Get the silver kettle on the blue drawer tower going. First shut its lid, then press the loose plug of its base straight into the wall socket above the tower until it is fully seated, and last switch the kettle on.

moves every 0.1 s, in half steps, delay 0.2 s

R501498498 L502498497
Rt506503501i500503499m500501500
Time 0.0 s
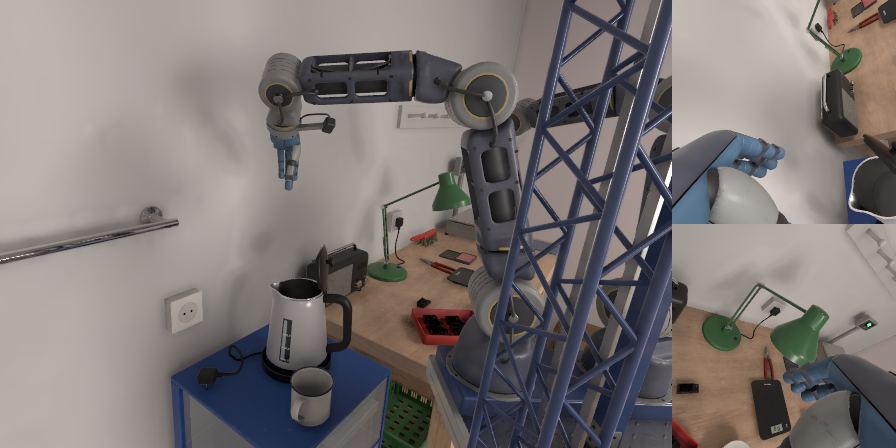C518 R607551516500600500496500600081t513490603i518589604m503590605r489590602e649493419 L481544453500600500504500400081t513510603i518411604m503411605r489410602e559497415

Rt531522501i501508497m500508499r500503499 L501498498
Rt549548489i503521488m500521494r499511496
R501498496t543569472i504526481m500528489r497523487
Rt510575460i504523481m500525486r496526483
Rt489554469m500518486
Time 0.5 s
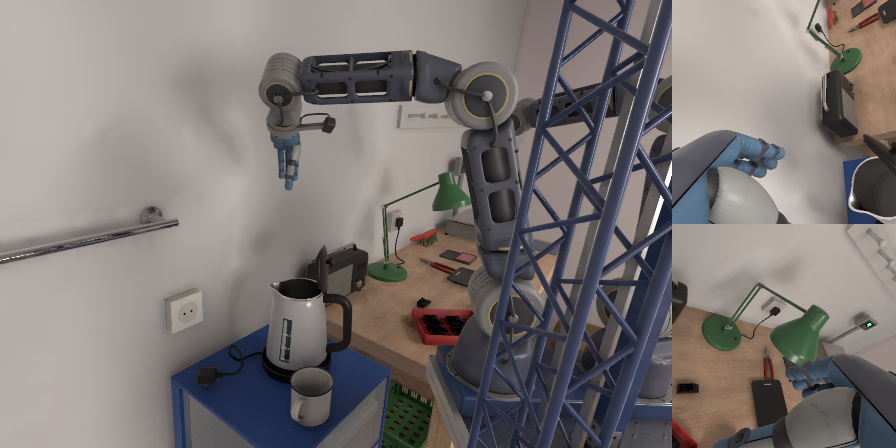C518 R607551516500600500496500600077t543508604i519597601m503599604r489594601e649493419 L481544453500600500504500400081t513510603i518411604m503411605r489410602e559497415

Rt483529483i501504496m501508493r499508493
Rt491509495i499500500m500502499r500503497
Rt494496504i494480515m500482512r500492507
Rt492483510i492451522m500437513r502458517
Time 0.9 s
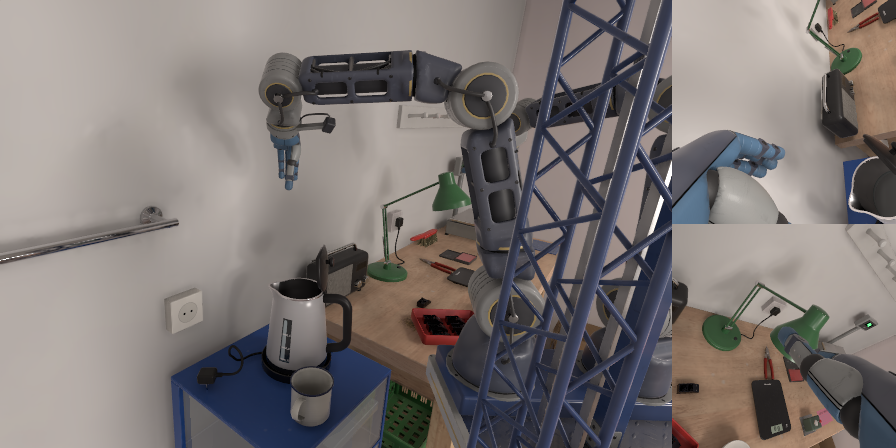C518 R607551516500600500496500600025t553584564i522617586m504626588r486619585e649493419 L481544453500600500504500400081t513510603i518411604m503411605r489410602e559497415

Rt484471509i494434516m501416483r504424500
Rt475463501i498449505m502436464r505427467
Rt476468495i500474498m502472463r505457455
Rt485481495i500491498m501494482
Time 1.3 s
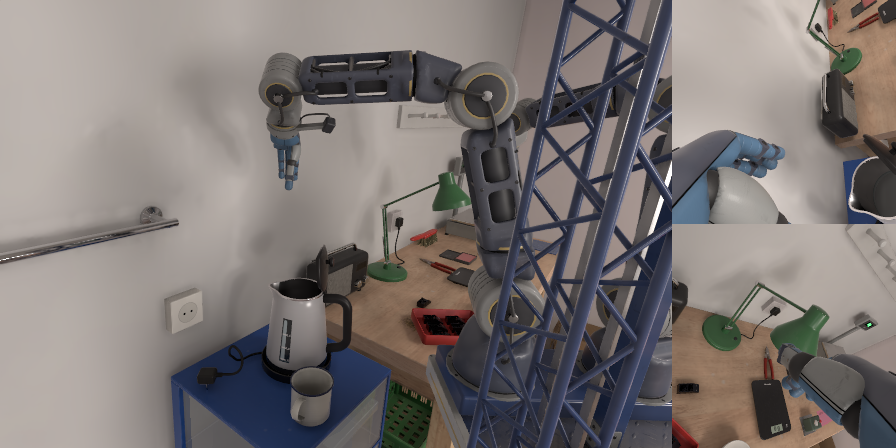C518 R607551516500600500496500600000t542570574i514571608m504565601r487576601e649493419 L481544453500600500504500400081t513510603i518411604m503411605r489410602e559497415

Rt493492497i500494498m500498493
Rt498498498r500500497
R495502494500498500500t499499499i500498499
R485506490502494501500t499499499
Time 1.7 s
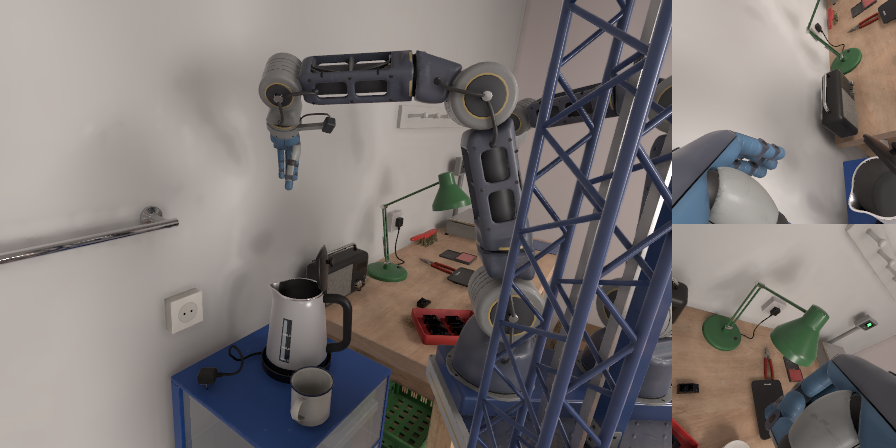C518 R607551516500600500496500600000t520540569i514542605m505537563r492533556e649493419 L481544453500600500504500400081t513510603i518411604m503411605r489410602e559497415

R466514479502484501500t498498499i500499500
R445524464502476501500i500497499
R426534456502470501500i500498500
R418538450502466501500i500501500
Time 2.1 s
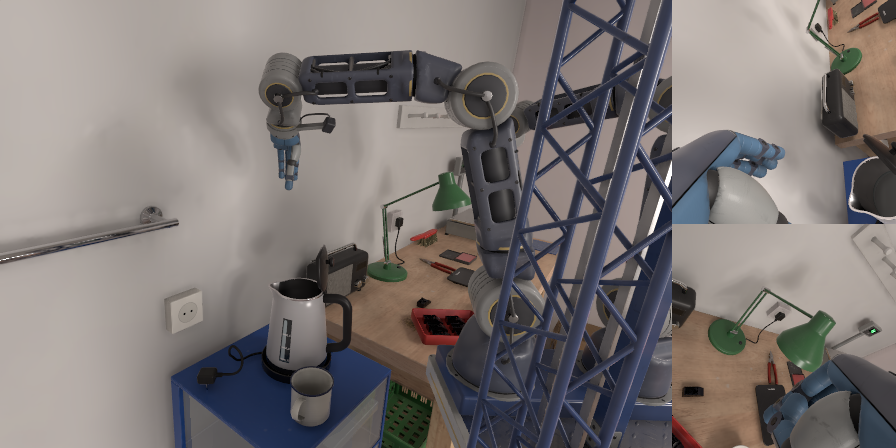C518 R603553514500600500490500599000t519538568i514541605m505536563r492534556e649493419 L481544453500600500504500400081t513510603i518411604m503411605r489410602e559497415

R413540449502462501500i500501500
R413540449502462504500
R413540449502464504500
R414540448502464501500
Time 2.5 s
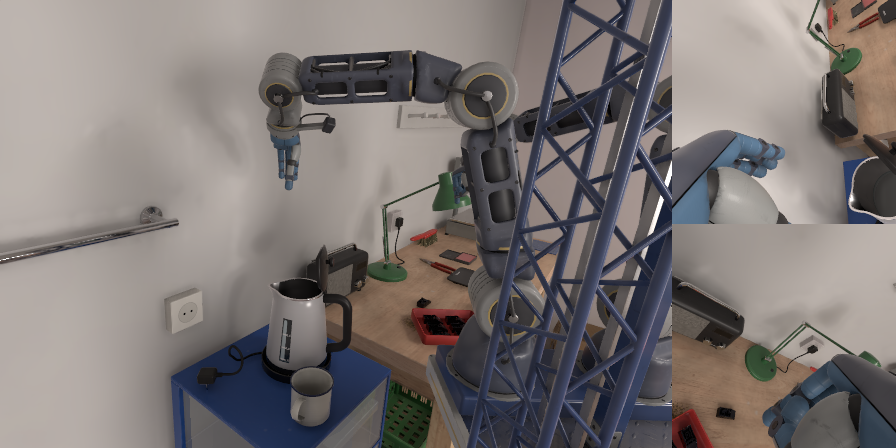C518 R583562503499600502462498593000t518537568i515538604m505536563r492534556e647493421 L481544453500600500504500400081t513510603i518411604m503411605r489410602e559497415

R413540449502462501500i500501501
R413540449502462504500
R413540449502464504500
R413540449502464501500i499502501
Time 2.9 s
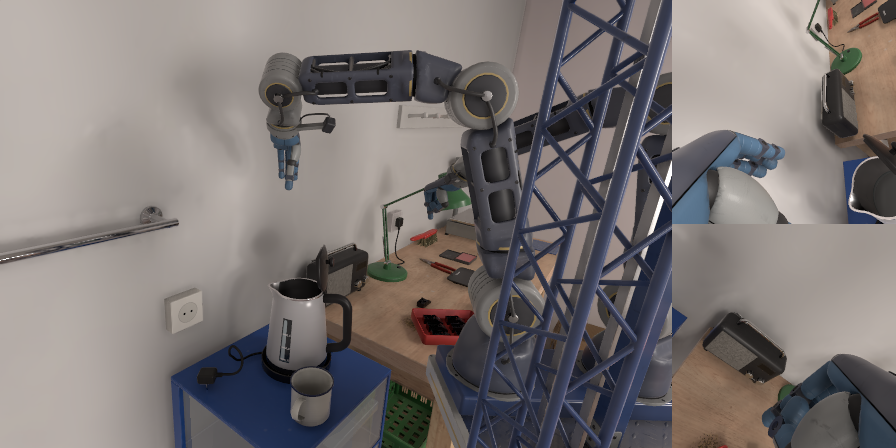C518 R564571493497600502438496578000t518537568i515539604m505536563r492534556e641495427 L481544453500600500504500400081t513510603i518411604m503411605r489410602e559497415

R413538449502464501500
R413538449502464504500
R413540449502464504500
R415540451503462502500
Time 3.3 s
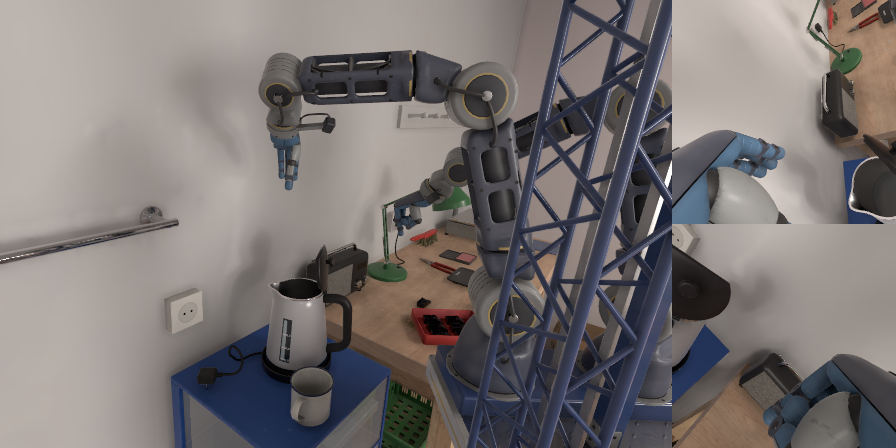C518 R544580482495600502419494559000t518537568i514540605m505536563r492534556e632498436 L481544453500600500504500400081t513510603i518411604m503411605r489410602e559497415

R415538451503464502500
R414538452500466503500
R414530462500470503500
R418516477502480501500
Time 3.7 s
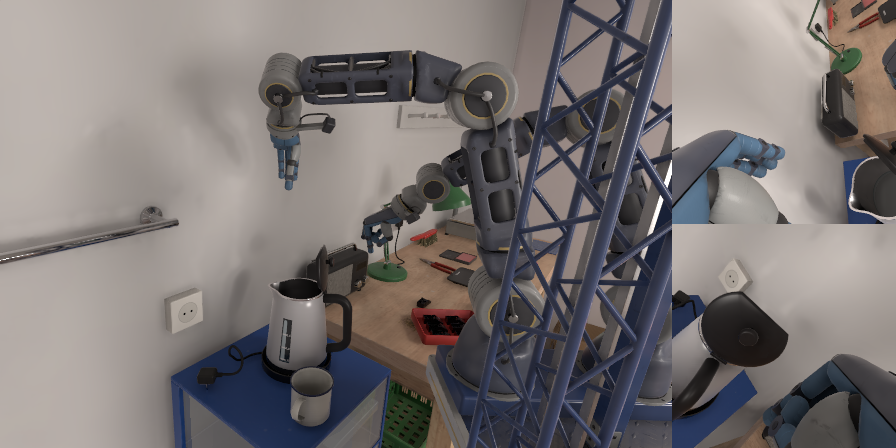C518 R528588473493600503408493538000t518537568i514540605m505536563r492534556e623503443 L481544453500600500504500400081t513510603i518411604m503411605r489410602e559497415

R425504489502490501500
R431498498
R435500506
R437504507
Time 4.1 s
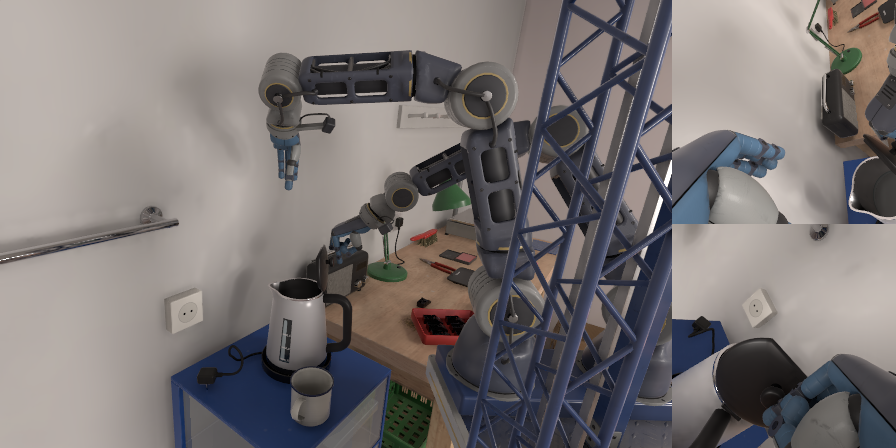C518 R509592468492600502403492522000t518537568i514540605m505536563r492534556e611512451 L481544453500600500504500400081t513510603i518411604m503411605r489410602e559497415

R442512506
R449520503
R457528502
R464530502
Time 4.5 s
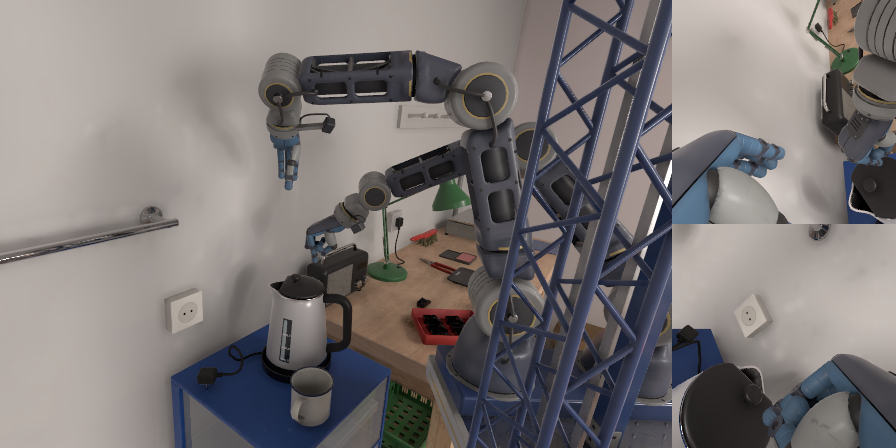C518 R495594470492600502403492522000t518537568i515540604m505536563r492534556e600521453 L481544453500600500504500400081t513510603i518411604m503411605r489410602e559497415

R473532501
R482532502
R488526499
R494520498
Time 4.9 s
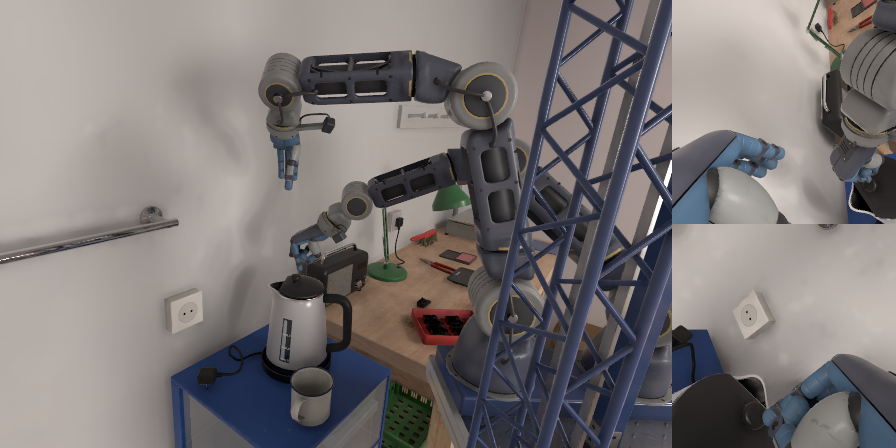C518 R487601471492600502403492522000t518537568i515540604m505536563r492534556e592529454 L481544453500600500504500400081t513510603i518411604m503411605r489410602e559497415

R498518499
R500524497i500502501
hold
R503524495
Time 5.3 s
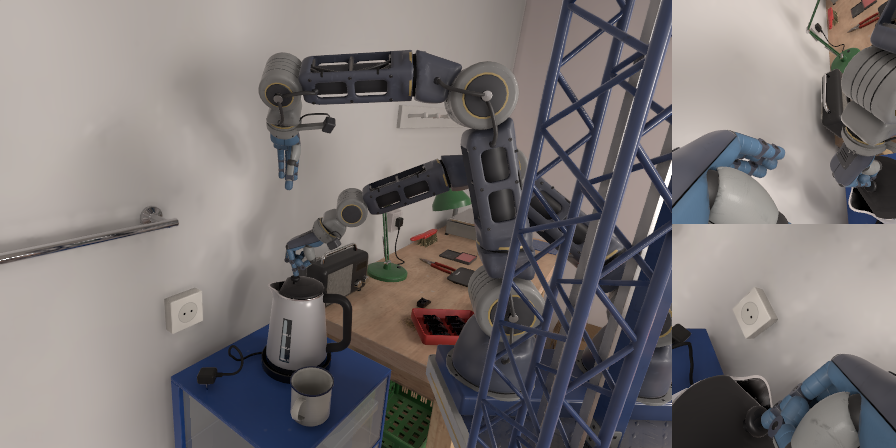C518 R484604471491600502403490522000t518537568i515536603m505536563r492534556e590532454 L481544453500600500504500400081t513510603i518411604m503411605r489410602e559497415

R505518493i499506502
R506506495
R513486495i498507503
R525460496i498507503
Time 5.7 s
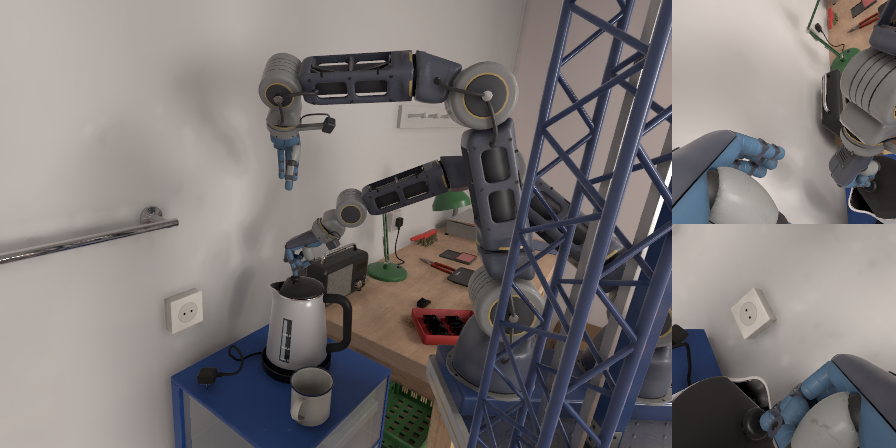C518 R484604472490600502403490522000t518536568i516534602m505536563r492534556e590533454 L481544453500600500504500400081t513510603i518411604m503411605r489410602e559497415

R550444498i499504501
R579452499i500501500
R596462499i500499500
R599466498i500501501
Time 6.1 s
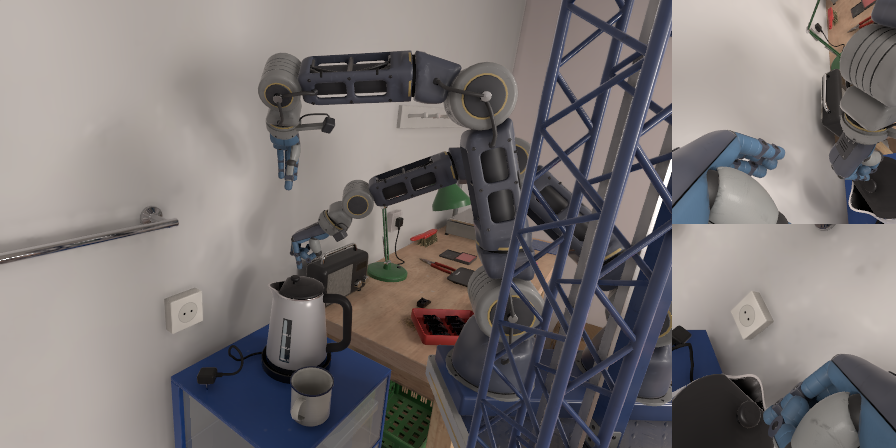C518 R492596471491600502403491522000t518537568i514540605m505536563r492534556e599522454 L481544453500600500504500400081t513510603i518411604m503411605r489410602e559497415

R593470499
R582472498
R564478499
R543486498
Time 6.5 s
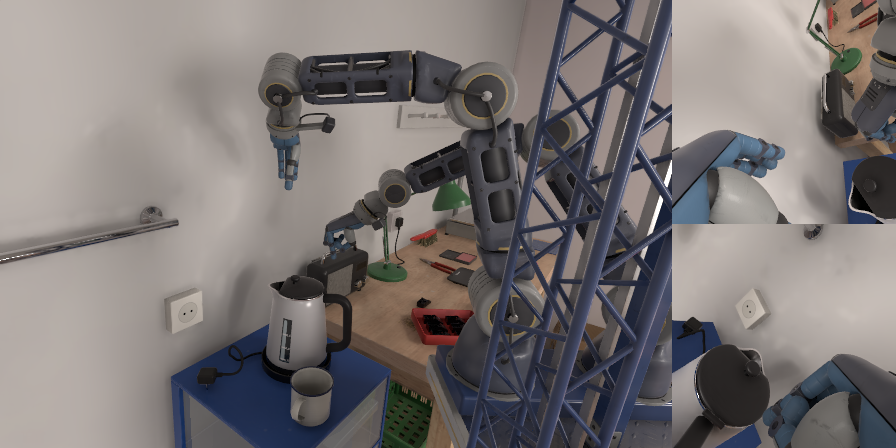C518 R512590472491600502403491522000t518537568i515539604m505536563r492534556e616510452 L481544453500600500504500400081t513510603i518411604m503411605r489410602e559497415

R521492498
R508496499
hold
hold
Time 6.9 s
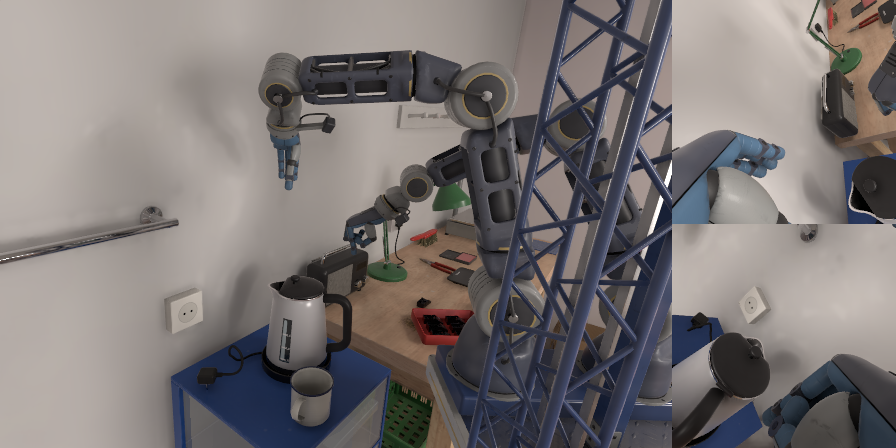C518 R520587472491600502403491522000t518537568i515539604m505536563r492534556e621507451 L481544453500600500504500400081t513510603i518411604m503411605r489410602e559497415

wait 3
R502496494
hold
R502496497
hold
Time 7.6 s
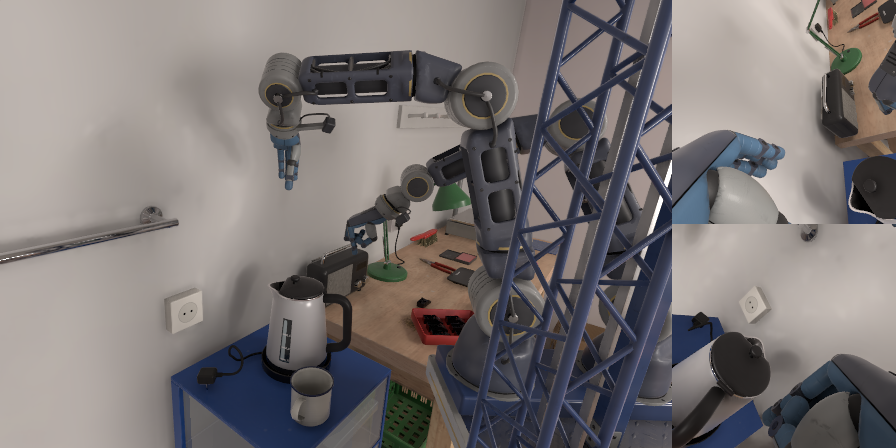C518 R520587471492600502403491522000t518537568i515539604m505536563r492534556e621507451 L481544453500600500504500400081t513510603i518411604m503411605r489410602e559497415

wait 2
Lr500502500
Li501500500m501500500r500521501
Li502500500r501546487
Lm502500500r502550465
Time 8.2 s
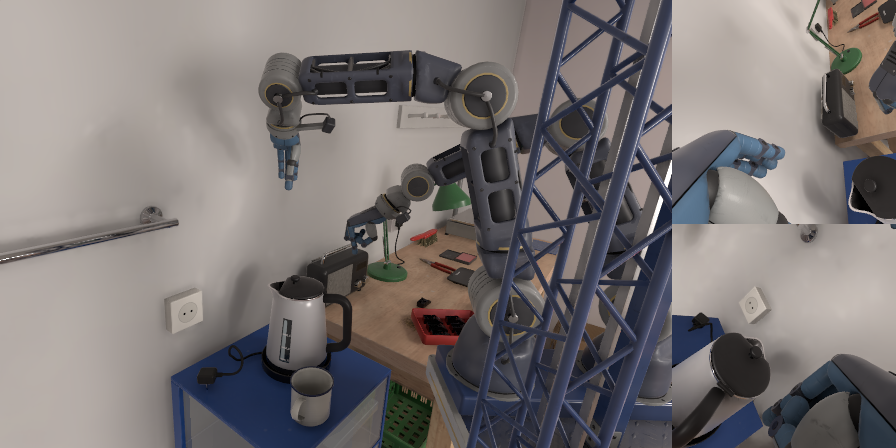C518 R520587471492600502403491522000t518537568i515539604m505536563r492534556e621507451 L481544453500600500504500400081t513510603i518411604m503411605r489412602e559497415

Lr502533455
hold
hold
Lr500500495
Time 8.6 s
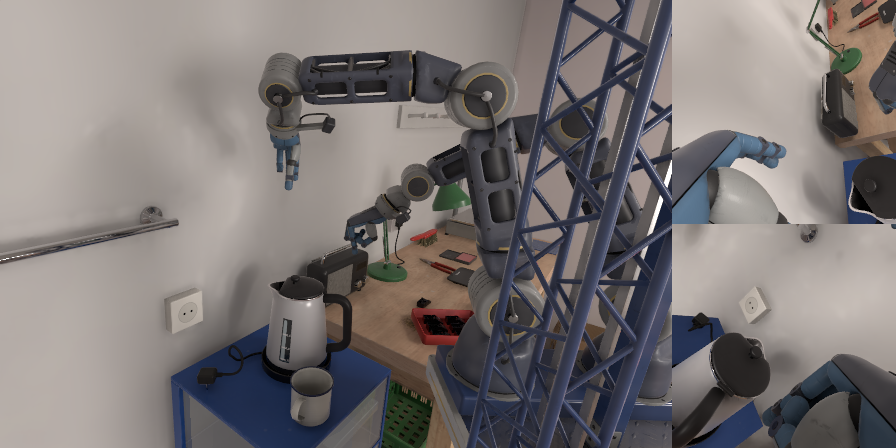C518 R520587471492600502403491522000t518537568i515539604m505536563r492534556e621507451 L481544453500600500504500400081t513510603i520411604m505411605r491466564e559497415

hold
L499504494498498499500
L490516486493492500500
L479530478488484499500
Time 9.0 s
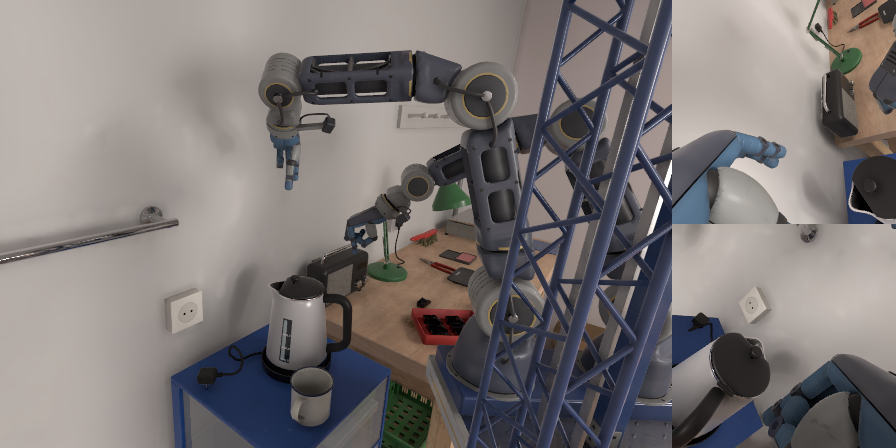C518 R520587471492600502403491522000t518537568i515539604m505536563r492534556e621507451 L481544453500600499505499400081t513511603i520411604m505411605r492466556e559497415

L470544469483478500500
L461560458477472501500
L453572448471466504500
L447580439467464506500e472510502
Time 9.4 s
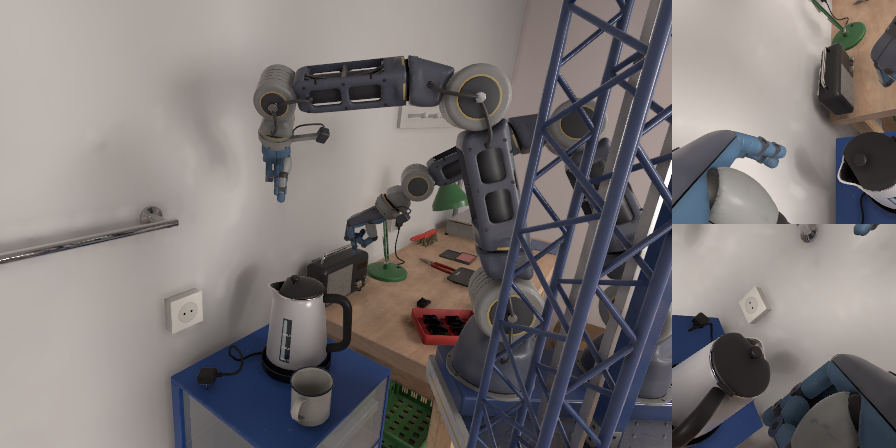C518 R520587471492600502403491522000t518537568i515539604m505536563r492534556e621507451 L476552447501599489517489402081t513511603i520411604m505411605r492466556e557498416

L443584431466462510500e468512500
L439584423464462516500e466514503
L439584423465466522500e465516508
L437580427466472528500e463518508
